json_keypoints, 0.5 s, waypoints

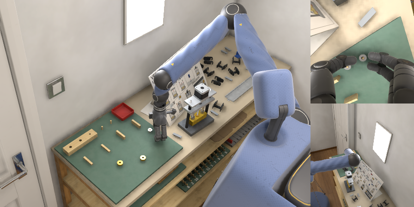R 625 -114 880, -3 2 -100, -82 56 3, 26, tips 0 -25 159, 15 23 160, -15 24 160. Base. Camera -219 916 2334, 47 -56 -68, -73 -69 6
{"arm": {"points": [628.2, -116.1, 1000.4, 644.1, -127.4, 879.7, 605.9, -101.2, 881.1], "thumb": [0.0, -25.3, 158.5], "index": [15.2, 23.4, 159.7], "middle": [-15.2, 23.7, 159.7]}, "base": [0.0, 0.0, 0.000]}

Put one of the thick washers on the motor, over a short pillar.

{"arm": {"points": [628.0, -115.8, 984.0, 644.1, -127.0, 863.4, 605.9, -100.8, 864.7], "thumb": [0.0, -25.2, 158.5], "index": [15.2, 23.7, 160.3], "middle": [-15.2, 23.7, 160.1]}}
